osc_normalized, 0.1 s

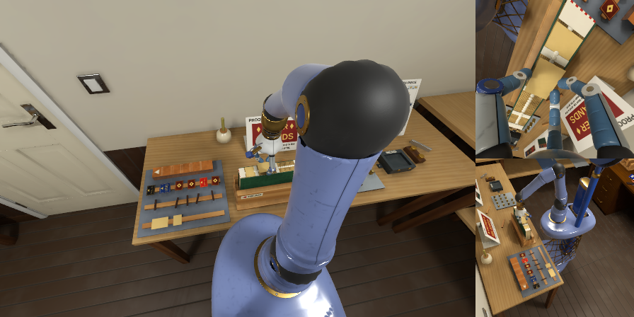R 393 -36 1022, -1 0 -100, 100 0 -1, 35, tips 0 -48 147, 12 7 146, -12 7 146. Base. Head -10 54. Camera 12 138 1597, 58 -10 -81, -18 -98 0

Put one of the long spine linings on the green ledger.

[0.002, 0.000, -0.009, 0.000, 0.000, 0.000, 0.55, 0.000, 0.000, 0.000, 0.000, 0.000, 0.000, 0.000, 0.000, 0.000, 0.000, 0.000, 0.000, 0.000, 0.000]
